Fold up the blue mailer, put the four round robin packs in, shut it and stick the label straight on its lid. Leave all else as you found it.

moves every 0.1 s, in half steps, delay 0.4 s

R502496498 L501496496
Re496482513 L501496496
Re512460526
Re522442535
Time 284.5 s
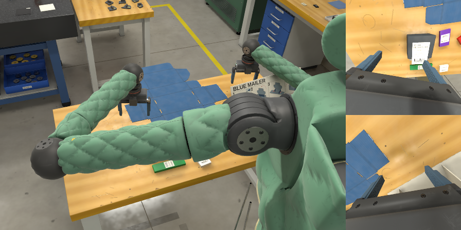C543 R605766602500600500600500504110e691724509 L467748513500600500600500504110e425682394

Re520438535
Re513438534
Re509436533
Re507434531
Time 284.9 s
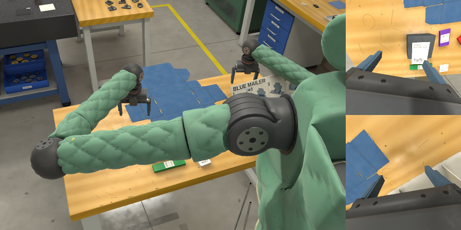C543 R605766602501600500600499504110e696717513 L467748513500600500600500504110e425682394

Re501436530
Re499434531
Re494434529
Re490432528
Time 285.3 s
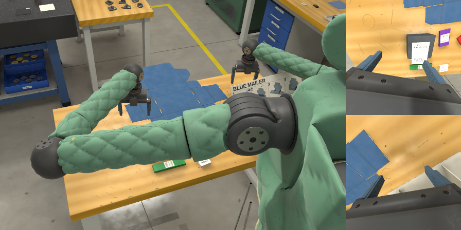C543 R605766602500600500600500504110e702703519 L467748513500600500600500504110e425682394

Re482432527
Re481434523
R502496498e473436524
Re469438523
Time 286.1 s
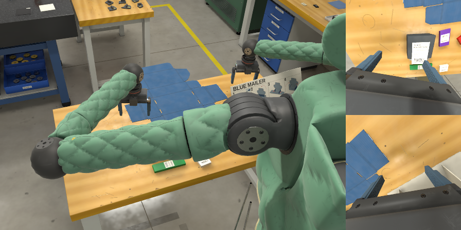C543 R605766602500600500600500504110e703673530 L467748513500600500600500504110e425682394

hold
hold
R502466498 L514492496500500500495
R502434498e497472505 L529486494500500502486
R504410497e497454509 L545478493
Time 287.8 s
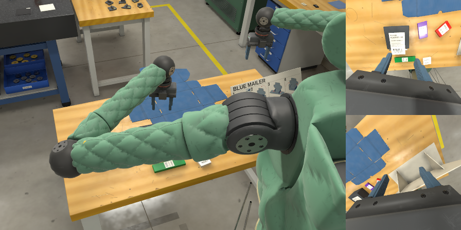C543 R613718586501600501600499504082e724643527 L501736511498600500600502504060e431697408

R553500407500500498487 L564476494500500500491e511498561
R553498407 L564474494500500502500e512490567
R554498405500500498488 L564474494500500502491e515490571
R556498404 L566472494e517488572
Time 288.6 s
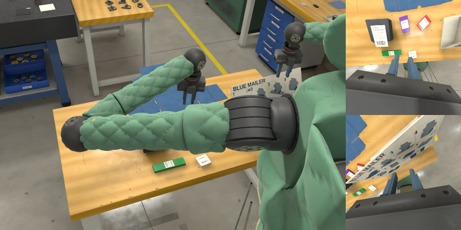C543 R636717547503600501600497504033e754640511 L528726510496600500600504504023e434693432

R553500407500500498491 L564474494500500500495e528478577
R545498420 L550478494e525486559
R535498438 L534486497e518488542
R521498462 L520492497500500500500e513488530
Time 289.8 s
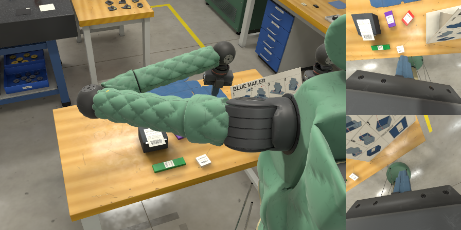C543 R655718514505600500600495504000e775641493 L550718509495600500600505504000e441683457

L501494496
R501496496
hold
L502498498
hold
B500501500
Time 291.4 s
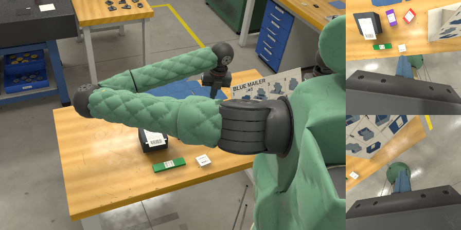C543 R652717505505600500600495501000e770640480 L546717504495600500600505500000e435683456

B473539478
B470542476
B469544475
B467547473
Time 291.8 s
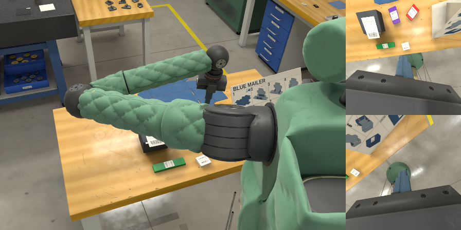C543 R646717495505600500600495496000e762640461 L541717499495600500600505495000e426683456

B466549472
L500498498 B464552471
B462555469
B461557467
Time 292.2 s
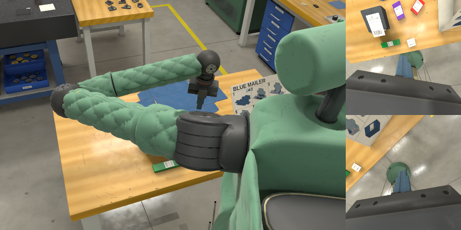C543 R636717479505600500599495488000e749640436 L532717491495600501599505488000e413683457

B461557467
B459559467
B459560466
B458561465
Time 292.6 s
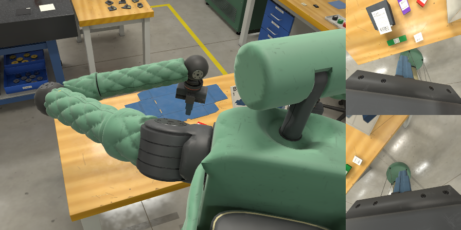C543 R623717460505600499598495479000e731640407 L520717482495600501598505479000e399683459

R500498500 B457562465
B458561465
B457563464
B457563464
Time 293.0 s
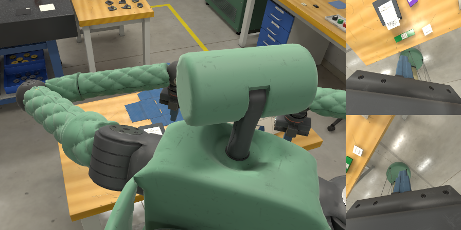C543 R605717441504600499595495469000e707640376 L505717473495600502595505469000e382683463

B457563464
B457562465
B458560466
B458561465
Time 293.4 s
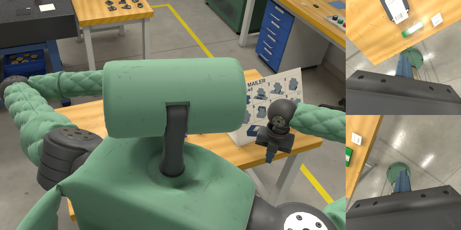C543 R583717421504600498591495458000e680640348 L487717464495600502591505458000e366683468

B460559466
B461556468
B462556468
B464553470
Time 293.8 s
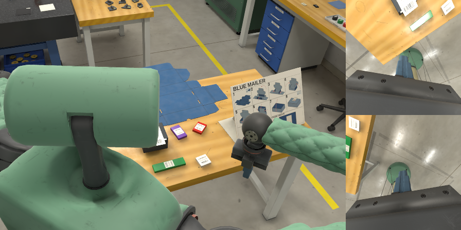C543 R564717407504600498587495450000e649640322 L473717459496600503586505450000e350683475

B465550472
B465550472
B467547473
B470543475
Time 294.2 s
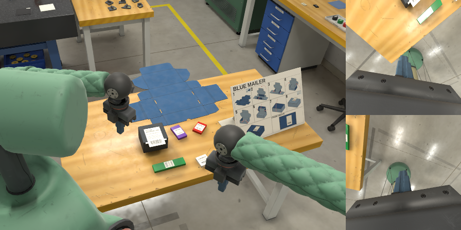C543 R542717395504600497581495442000e621640303 L457717456496600503581505441000e337683483

B471541476
B473538478
B476534480
B479530483
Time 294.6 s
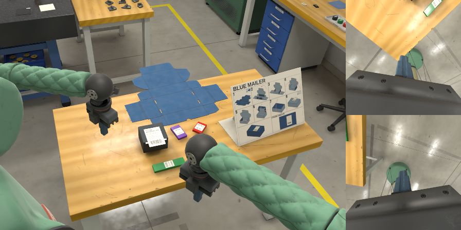C543 R521717385504600497576495435000e594640288 L441717453496600503575505434000e326683491

B480528484
B483524486
B486520488
B488516491
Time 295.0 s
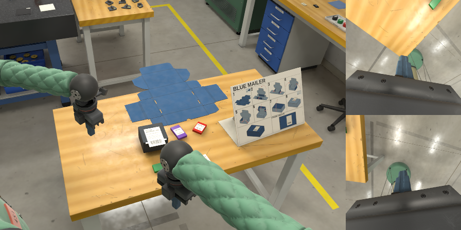C543 R507717380504600497571495430000e574640278 L432717453497600504571505430000e319683497

B491512493
B494509495
B497505497
hold
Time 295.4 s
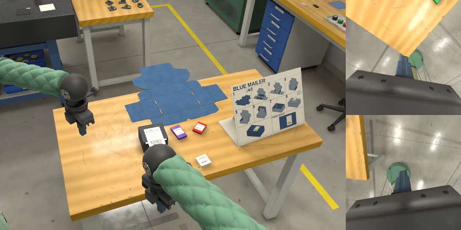C543 R499717377503600497569495428000e561640273 L426717453497600504569505428000e315683501

B499502499
B499505498
B499508496
B499510495
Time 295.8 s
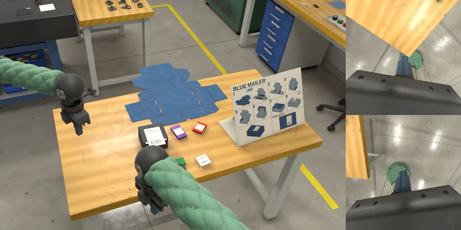C543 R496717376503600496568495427000e558640271 L424717453497600504568505427000e314683502

B498513494
B498516493
B497518491
B497521490
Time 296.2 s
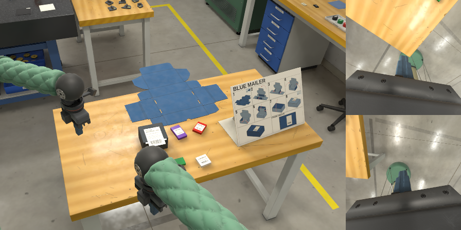C543 R495717376503600497568495426000e555640271 L424717453497600504567505426000e313683505

L498498498 B497524489
B496527487
B496529486
B495532485
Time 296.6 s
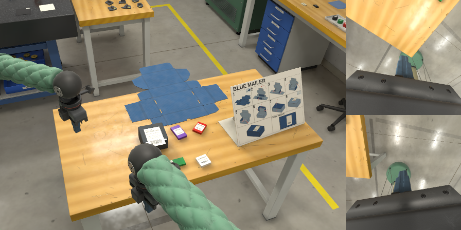C543 R490717378503600496566495425000e548640272 L421717457497600504565505425000e311683511

B495534484
B495536483
B495539482
B494540481
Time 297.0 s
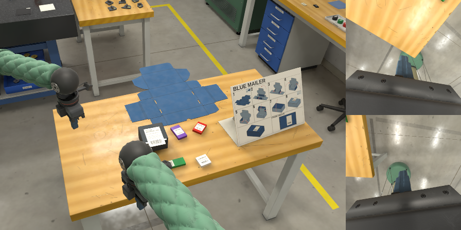C543 R483717381503600496563495422000e536640272 L417717462497600504562505422000e310683521

B494543480
B494546479
B494548478
B493549477
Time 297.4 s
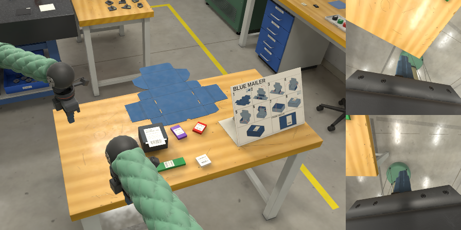C543 R474717385503600496559495419000e520640274 L412717470497600504558505419000e308683535

B493551476
B493552475
B493553475
B493555474
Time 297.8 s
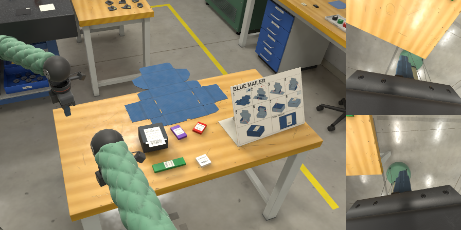C543 R463717391503600496553495416000e501640277 L406717480497600504553505415000e307683552

B493558473
B493559472
B492559472
B492560472
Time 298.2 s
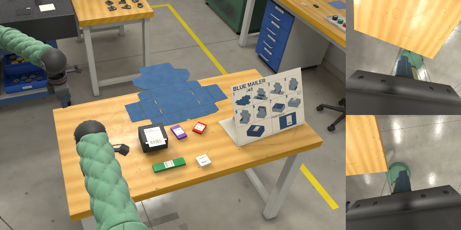C543 R450717399502600496547495412000e480640283 L401717491498600505546505412000e307683571

B492561472
B492563471
B492563470
B492562471
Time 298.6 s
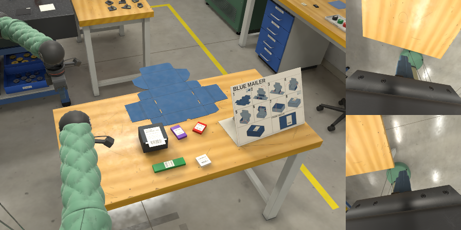C543 R436717410502600496538495408000e457640290 L395717507498600505538505408000e309683592

B492563471
B492564470
B492565469
B492564470
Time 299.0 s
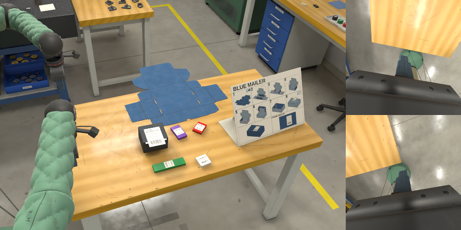C543 R424717420502600495531495405000e433640301 L391717520499600505530505405000e312683614

B492565469
B492565469
B492563471
B491563471
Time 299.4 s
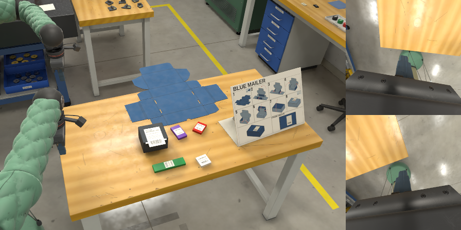C543 R411717435501600495521495402000e410640313 L388717537499600505521505402000e318683637

B492563470
B492563470
B492560472
B492560472
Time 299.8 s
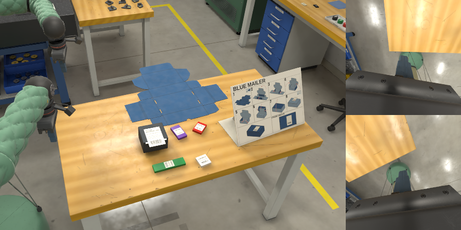C543 R401717447501600495513495401000e388640328 L387717551499600505513505401000e326683658

B493560472
B493558473
B492556474
B492556474
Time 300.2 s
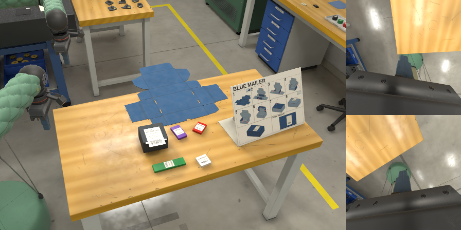C543 R392717461500600495504495400000e368640344 L387717566500600505504505400000e336683678

B493555474
B494552475
B493551476
B493548477
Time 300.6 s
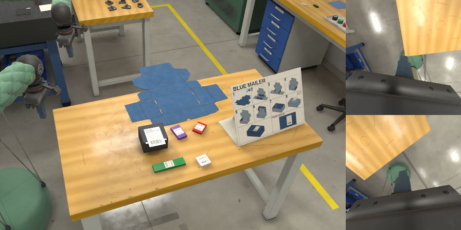C543 R384717476500600495496495400000e352640360 L388717581500600505496505400000e346683696

B494549477
B494545479
B494543480
B495541480
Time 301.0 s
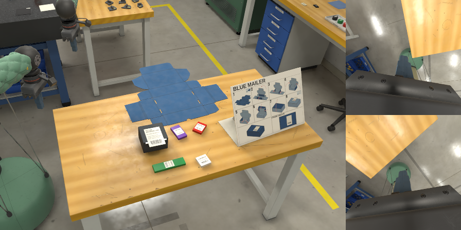C543 R379717489499600495489495401000e337640376 L390717593501600505488505401000e357683711

B495540481
B495537482
B495534484
B495532485
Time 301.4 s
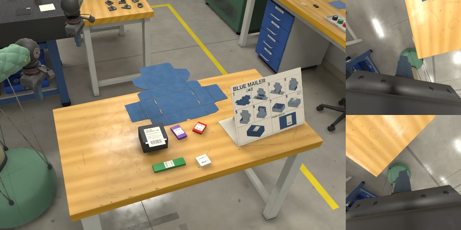C543 R374717502499600495482495402000e327640389 L392717605501600505481505402000e366683723

B496530486
B496528487
B496524489
B497521490
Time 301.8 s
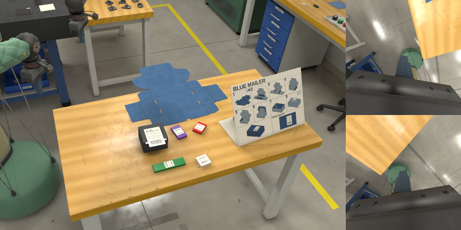C543 R372717510499600495478495403000e318640401 L395717612501600505477505403000e375683733

B498519491
B498517492
B498514494
B498510495
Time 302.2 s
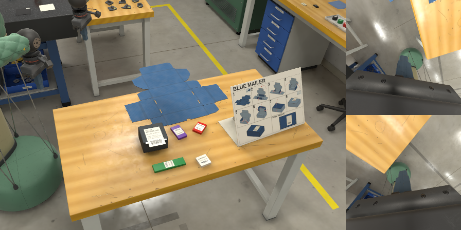C543 R370717517499600495474495404000e313640410 L397717619501600505473505404000e381683739

B498508496
B499505497
hold
B501502499
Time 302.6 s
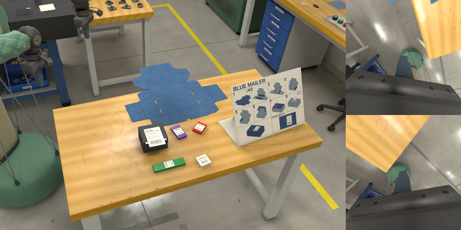C543 R369717521499600495472495404000e310640415 L398717622501600505471505404000e385683743

B501505498
B502508496
B503511494
B504515492
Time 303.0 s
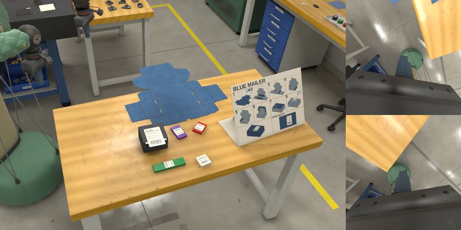C543 R368717522499600495471495404000e309640416 L398717623502600505471505405000e386683743

B505519490
B505522488
B506526486
B508529484
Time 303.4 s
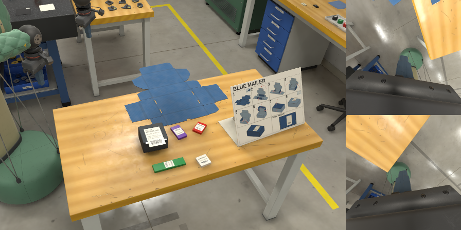C543 R369717523499600496470495405000e309640419 L401717624502600505469505405000e391683745

B509531483
B509535481
B510538480
B511541478
